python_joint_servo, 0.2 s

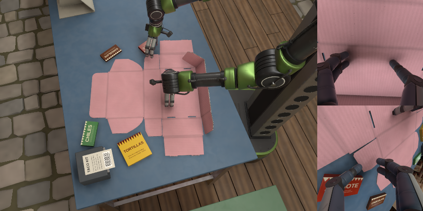R joints -6 19 52 -5 -73 -65, 571 -107 38, 17 54 -82, 24 79 57, 33, tips 0 -27 146, 12 22 147, -12 23 146. L joints -6 9 63 42 -71 83, 488 104 18, 1 0 -100, 1 -100 0, 93, tips 0 54 145, 12 -56 146, -12 -56 145. Torso joints 807. Base. Camera 532 677 1105, 0 -43 -90, -100 -1 0
right.servo_j([-0.106, 0.337, 0.908, -0.094, -1.278, -1.135])
right.gripper.move(0.033)
right.move_thumb(0.000, -0.027, 0.146)
right.move_index(0.012, 0.022, 0.147)
right.move_middle(-0.012, 0.023, 0.146)
left.servo_j([-0.111, 0.152, 1.101, 0.737, -1.248, 1.441])
left.gripper.move(0.093)
left.move_thumb(0.000, 0.054, 0.145)
left.move_index(0.012, -0.056, 0.146)
left.move_middle(-0.012, -0.056, 0.145)
torso.move(0.807)
base.move(0.000, 0.000, 0.000)

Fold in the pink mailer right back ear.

right.servo_j([-0.114, 0.323, 0.968, -0.081, -1.327, -1.133])
right.gripper.move(0.018)
right.move_thumb(0.000, -0.019, 0.145)
left.servo_j([-0.107, 0.162, 1.044, 0.748, -1.225, 1.410])
left.gripper.move(0.088)
left.move_index(0.012, -0.052, 0.147)
left.move_middle(-0.012, -0.052, 0.147)
torso.move(0.806)
